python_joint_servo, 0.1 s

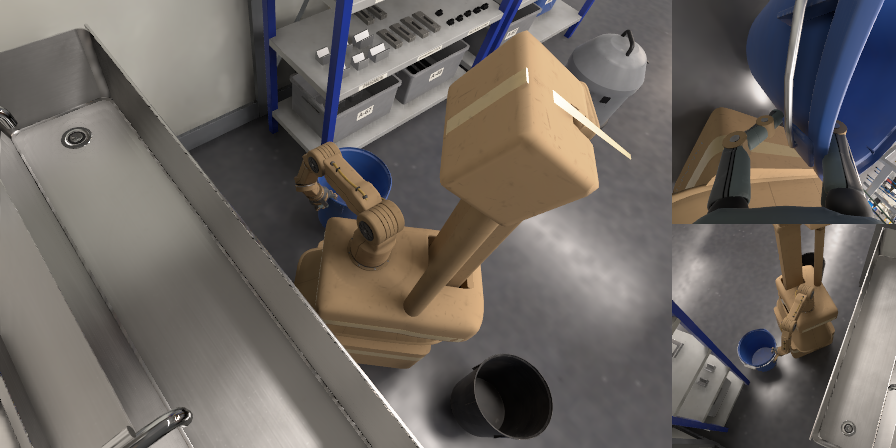R joints 49 84 82 -73 36 143, 185 -300 287, -35 -30 -89, -68 -58 46, 5, tips 0 -7 121, 10 8 122, -10 16 121. Torso joints 54. Camera 200 517 1528, -4 -51 -86, -99 -10 10
arm.servo_j([0.847, 1.473, 1.428, -1.279, 0.622, 2.492])
arm.gripper.move(0.005)
arm.move_thumb(0.000, -0.007, 0.121)
arm.move_index(0.010, 0.008, 0.122)
arm.move_middle(-0.010, 0.016, 0.121)
torso.move(0.054)

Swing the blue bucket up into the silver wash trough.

arm.servo_j([0.767, 1.278, 1.617, -1.222, 0.667, 2.501])
arm.gripper.move(0.000)
arm.move_thumb(0.000, 0.024, 0.097)
arm.move_index(0.010, -0.016, 0.109)
arm.move_middle(-0.010, -0.003, 0.113)
